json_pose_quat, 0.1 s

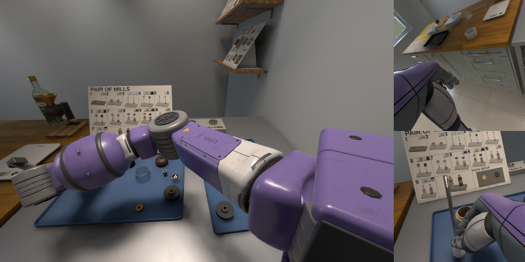R 678 -101 961, 64 12 -76, 23 -97 4, 0, tips 15 39 125, 16 56 126, 6 44 69, -10 41 61. L 328 498 1136, 0 0 -100, -100 0 0, 96, tips 15 12 123, 21 -106 124, 4 -106 125, -13 -107 122. Base. Head -52 31. Camera 140 -71 1345, 53 -67 -51, -78 -62 0
{"right": {"position": [0.678, -0.101, 0.961], "rotation": [0.022, -0.932, -0.113, -0.345], "gripper": 0.000, "thumb": [0.015, 0.039, 0.125], "index": [0.016, 0.056, 0.126], "middle": [0.006, 0.044, 0.069], "ring": [-0.010, 0.041, 0.061]}, "left": {"position": [0.328, 0.498, 1.136], "rotation": [0.001, 0.707, -0.707, 0.001], "gripper": 0.096, "thumb": [0.015, 0.012, 0.123], "index": [0.021, -0.106, 0.124], "middle": [0.004, -0.106, 0.125], "ring": [-0.013, -0.107, 0.122]}, "base": [0.000, 0.000, 0.000], "head": [-0.900, 0.539]}

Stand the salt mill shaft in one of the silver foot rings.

{"right": {"position": [0.677, -0.108, 0.988], "thumb": [0.016, 0.045, 0.123], "index": [0.016, 0.051, 0.124], "ring": [-0.010, 0.041, 0.062]}, "head": [-0.898, 0.539]}
